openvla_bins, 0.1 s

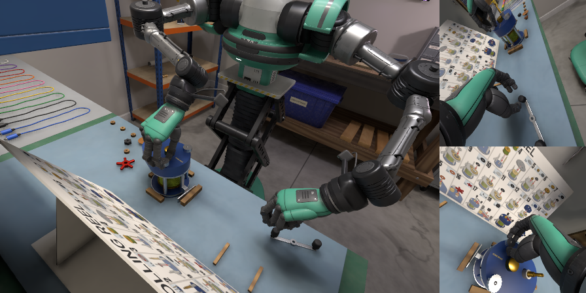R -138 35 552, -14 80 58, -57 42 -71, 16, tips 13 30 124, 24 61 125, 6 61 124, -10 42 57, -22 41 52. L 145 179 529, -15 78 61, 96 26 -10, 31, tips 15 -24 124, 24 -70 126, 6 -70 125, -10 -40 66, -22 -39 59. Base. Camera 525, 12 -79 -60

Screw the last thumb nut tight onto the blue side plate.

128 128 128 124 153 147 2 128 128 128 128 128 128 128 128 128 128 128 128 128 128 128 128 128 128 128 128 128 82 128 128 128 128 128 128 128 128 128 128 128 128 128 128 128 128 128 128
